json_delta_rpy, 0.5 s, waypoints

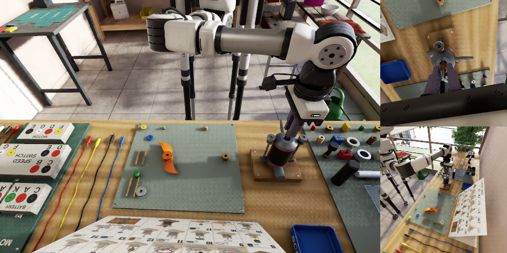R 717 187 183, 0 0 -100, -100 0 0, 15. Base. Camera 1071 -28 582, -67 -9 -74, -7 100 -6

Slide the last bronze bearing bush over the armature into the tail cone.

{"arm": {"position": {"x": -0.1, "y": 0.3, "z": -21.6}, "grip": 0.09}, "base": {"forward": 0.0, "left": 0.1, "turn_left": 0.0}}
